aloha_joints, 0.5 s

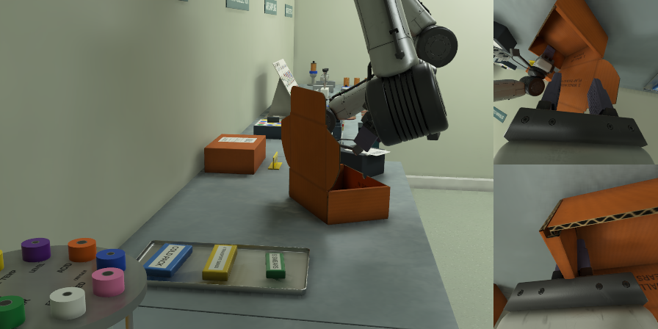R joints -49 6 0 109 5 -60 -21, 48 -267 26, 0 0 -100, -38 92 0, 9. L joints -14 28 -103 123 -47 -73 71, -49 -21 201, 37 -47 -80, 55 81 -21, 46. Torso joints 599. Base. Camera 98 1233 432, 9 -97 -23, -100 -9 0
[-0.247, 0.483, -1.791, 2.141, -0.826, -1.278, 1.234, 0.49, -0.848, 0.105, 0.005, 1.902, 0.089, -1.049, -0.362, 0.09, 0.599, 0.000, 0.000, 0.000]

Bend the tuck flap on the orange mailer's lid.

[-0.086, 0.582, -1.928, 2.313, -0.868, -1.156, 0.989, 0.49, -0.835, 0.105, 0.004, 1.874, 0.087, -1.034, -0.364, 0.00, 0.598, 0.000, 0.000, 0.000]
